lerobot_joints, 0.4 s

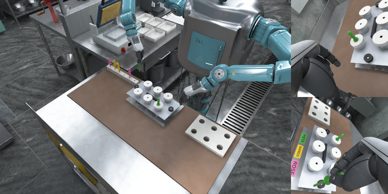R joints -22 117 9 124 126 -31 -40, 370 -277 1104, -1 -3 -100, 47 88 -3, 1, tips 16 38 124, 21 51 125, 4 58 125. L joints 102 46 -114 122 58 -42 46, 425 105 1049, 0 0 -100, -70 71 0, 46, tips 15 -5 125, 15 -88 126, 6 -43 74. Torso joints 411. Base. Camera 1057 378 1798, -51 -45 -73, -65 76 -2
{"right_j1.pos": -21.7, "right_j2.pos": 117.1, "right_j3.pos": 9.4, "right_j4.pos": 124.2, "right_j5.pos": 126.5, "right_j6.pos": -31.4, "right_j7.pos": -40.1, "right_grip.pos": 1, "right_thumb_x.pos": 15.7, "right_thumb_y.pos": 38.3, "right_thumb_z.pos": 123.9, "right_index_x.pos": 21.2, "right_index_y.pos": 50.9, "right_index_z.pos": 124.7, "right_middle_x.pos": 3.9, "right_middle_y.pos": 58.4, "right_middle_z.pos": 125.3, "left_j1.pos": 102.2, "left_j2.pos": 45.5, "left_j3.pos": -114.5, "left_j4.pos": 121.9, "left_j5.pos": 58.4, "left_j6.pos": -41.8, "left_j7.pos": 46.3, "left_grip.pos": 48, "left_thumb_x.pos": 15.4, "left_thumb_y.pos": -4.8, "left_thumb_z.pos": 124.7, "left_index_x.pos": 15.1, "left_index_y.pos": -88.5, "left_index_z.pos": 125.7, "left_middle_x.pos": 6.1, "left_middle_y.pos": -43.2, "left_middle_z.pos": 73.9, "t1.pos": 411.5, "forward.pos": 0.0, "left.pos": 0.0, "turn_left.pos": 0.0}

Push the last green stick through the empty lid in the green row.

{"right_j1.pos": -36.9, "right_j2.pos": 135.2, "right_j3.pos": 23.2, "right_j4.pos": 126.7, "right_j5.pos": 128.1, "right_j6.pos": -16.3, "right_j7.pos": -30.7, "right_grip.pos": 0, "right_thumb_x.pos": 16.1, "right_thumb_y.pos": 44.7, "right_thumb_z.pos": 121.9, "right_index_x.pos": 20.7, "right_index_y.pos": 48.5, "right_index_z.pos": 123.5, "right_middle_x.pos": 4.1, "right_middle_y.pos": 54.5, "right_middle_z.pos": 123.7, "left_j1.pos": 102.3, "left_j2.pos": 45.6, "left_j3.pos": -114.5, "left_j4.pos": 121.9, "left_j5.pos": 58.5, "left_j6.pos": -41.7, "left_j7.pos": 46.2, "left_grip.pos": 48, "left_thumb_x.pos": 15.3, "left_thumb_y.pos": -4.8, "left_thumb_z.pos": 124.7, "left_index_x.pos": 15.2, "left_index_y.pos": -88.7, "left_index_z.pos": 125.7, "left_middle_x.pos": 6.1, "left_middle_y.pos": -43.2, "left_middle_z.pos": 73.6, "t1.pos": 411.2, "forward.pos": 0.0, "left.pos": -0.1, "turn_left.pos": 0.0}
